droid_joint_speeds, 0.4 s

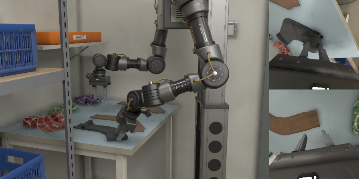R joints 6 -2 -8 95 -6 -102 126, 445 -194 882, 0 0 -100, 93 -37 0, 50. L joints -22 16 -6 101 -35 -39 63, 322 211 804, 42 -36 -83, -17 87 -46, 30. Torso joints 945. Base. Camera 243 1485 1236, 1 -98 -18, -100 -1 -1

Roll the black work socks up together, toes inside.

[0.00, 0.00, 0.00, 0.01, 0.00, 0.00, 0.00, 0.54, 0.00, 0.01, 0.01, 0.00, -0.02, 0.01, 0.02, 0.78, 0.000, 0.000, 0.000, 0.000]
